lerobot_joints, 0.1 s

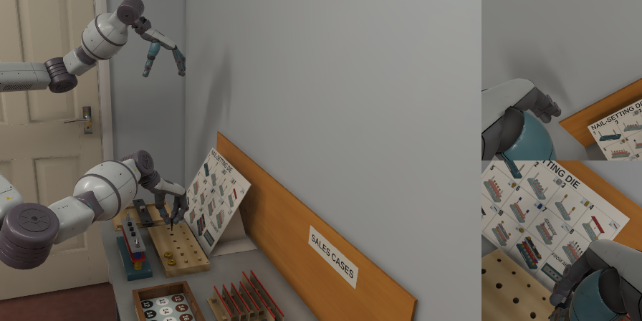R joints 53 51 -53 108 34 -67 47, 703 -235 156, 4 0 -100, 100 8 4, 3, tips 22 45 153, 34 69 155, 9 69 155. L joints 93 29 -47 90 50 -103 41, 800 131 587, 0 0 -100, -100 0 0, 119, tips 22 14 152, 30 -130 154, 6 -130 154. Torso joints 547. Base. Camera 236 -1608 888, 44 83 -34, 89 -45 5
{"right_j1.pos": 53.2, "right_j2.pos": 50.7, "right_j3.pos": -52.6, "right_j4.pos": 108.5, "right_j5.pos": 34.0, "right_j6.pos": -66.6, "right_j7.pos": 46.5, "right_grip.pos": 3, "right_thumb_x.pos": 22.1, "right_thumb_y.pos": 45.1, "right_thumb_z.pos": 153.2, "right_index_x.pos": 34.0, "right_index_y.pos": 68.6, "right_index_z.pos": 154.7, "right_middle_x.pos": 9.3, "right_middle_y.pos": 68.7, "right_middle_z.pos": 154.7, "left_j1.pos": 93.1, "left_j2.pos": 28.5, "left_j3.pos": -46.6, "left_j4.pos": 89.8, "left_j5.pos": 49.7, "left_j6.pos": -103.0, "left_j7.pos": 40.9, "left_grip.pos": 100, "left_thumb_x.pos": 21.6, "left_thumb_y.pos": 13.6, "left_thumb_z.pos": 151.9, "left_index_x.pos": 29.9, "left_index_y.pos": -129.6, "left_index_z.pos": 153.6, "left_middle_x.pos": 5.8, "left_middle_y.pos": -130.1, "left_middle_z.pos": 154.5, "t1.pos": 546.5, "forward.pos": 0.0, "left.pos": 0.0, "turn_left.pos": 0.0}

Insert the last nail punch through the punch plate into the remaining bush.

{"right_j1.pos": 50.4, "right_j2.pos": 55.8, "right_j3.pos": -52.1, "right_j4.pos": 116.8, "right_j5.pos": 34.1, "right_j6.pos": -68.4, "right_j7.pos": 50.3, "right_grip.pos": 0, "right_thumb_x.pos": 22.1, "right_thumb_y.pos": 57.1, "right_thumb_z.pos": 149.1, "right_index_x.pos": 32.1, "right_index_y.pos": 62.9, "right_index_z.pos": 152.4, "right_middle_x.pos": 8.9, "right_middle_y.pos": 61.8, "right_middle_z.pos": 151.9, "left_j1.pos": 93.1, "left_j2.pos": 28.5, "left_j3.pos": -46.7, "left_j4.pos": 89.8, "left_j5.pos": 49.7, "left_j6.pos": -103.0, "left_j7.pos": 40.9, "left_grip.pos": 100, "left_thumb_x.pos": 21.6, "left_thumb_y.pos": 13.6, "left_thumb_z.pos": 151.9, "left_index_x.pos": 29.9, "left_index_y.pos": -129.6, "left_index_z.pos": 153.6, "left_middle_x.pos": 5.8, "left_middle_y.pos": -130.1, "left_middle_z.pos": 154.5, "t1.pos": 546.9, "forward.pos": -0.1, "left.pos": 0.0, "turn_left.pos": 0.0}
